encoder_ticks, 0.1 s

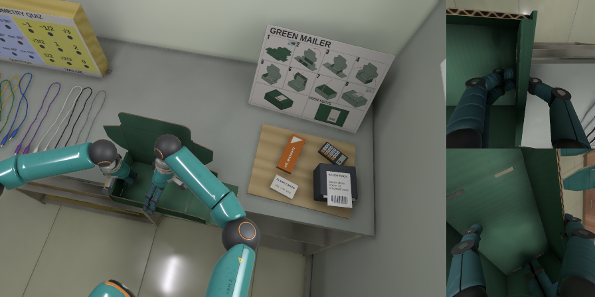R joints 85 26 -58 71 89 -99 -99, 471 -1 881, -29 11 -95, -89 33 31, 126, tips 0 -75 146, 12 75 147, -12 74 146. L joints 80 49 -64 97 77 -92 -27, 489 153 861, 1 6 -100, 0 100 6, 4, tips 0 8 142, 12 -13 143, -12 -13 143. Torso joints 460. Base. Camera 229 -231 1855, 41 7 -91, 23 -97 3
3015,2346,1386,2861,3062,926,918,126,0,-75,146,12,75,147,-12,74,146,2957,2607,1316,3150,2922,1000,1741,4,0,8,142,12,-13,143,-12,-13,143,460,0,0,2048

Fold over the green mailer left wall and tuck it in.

3008,2338,1386,2833,3071,926,904,117,0,-71,147,12,72,147,-12,67,149,2946,2622,1335,3157,2936,1021,1729,0,0,-13,131,12,-5,142,-12,-6,141,459,0,0,2048
